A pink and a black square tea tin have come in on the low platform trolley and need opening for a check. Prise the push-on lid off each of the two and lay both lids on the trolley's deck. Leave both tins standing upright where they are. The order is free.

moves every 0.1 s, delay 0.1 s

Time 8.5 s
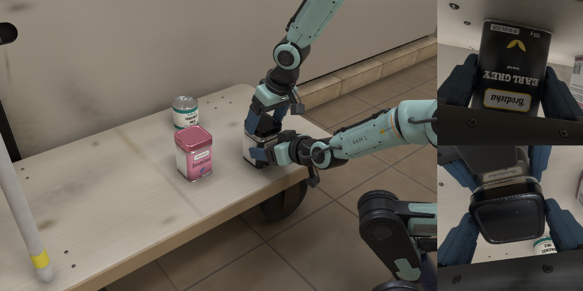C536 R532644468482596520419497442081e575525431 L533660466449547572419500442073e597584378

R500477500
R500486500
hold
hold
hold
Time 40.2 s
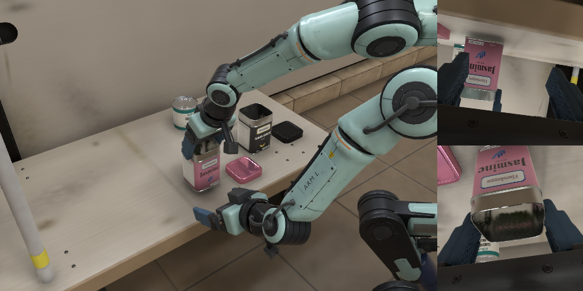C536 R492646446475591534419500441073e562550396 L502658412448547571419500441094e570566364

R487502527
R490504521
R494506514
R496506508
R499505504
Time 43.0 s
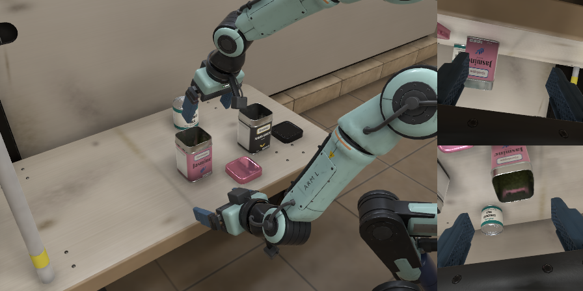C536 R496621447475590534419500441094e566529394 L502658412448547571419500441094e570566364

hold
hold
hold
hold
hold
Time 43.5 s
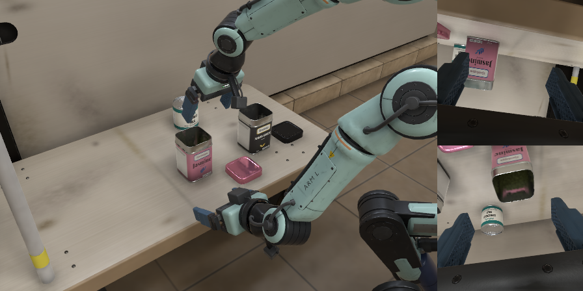C536 R496621448475591534419500441094e566530394 L502658412448547571419500441094e570566364

hold
hold
hold
hold
hold
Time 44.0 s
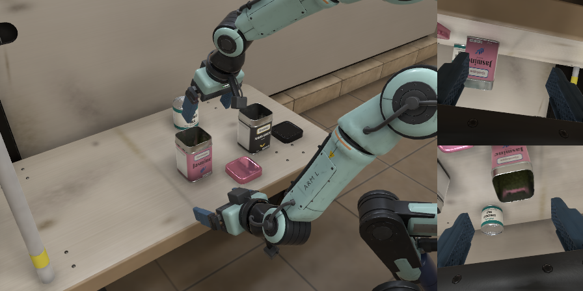C536 R496621448475591534419500441094e566530394 L502658412448547571419500441094e570566364

done
